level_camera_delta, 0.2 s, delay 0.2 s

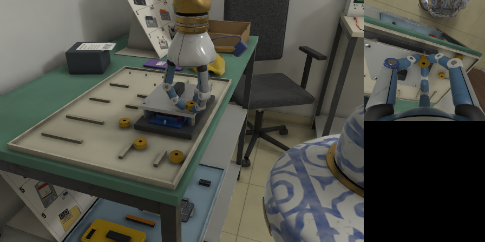R 18 274 540, 1 100 1, -55 1 -84, 20, tips 0 -19 146, 15 8 145, -15 9 145. Base. Camera 1208, 0 51 86, 100 1 0

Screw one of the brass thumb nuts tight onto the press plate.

R500499500501604501485t500512495i486494493m513491492 B500500500
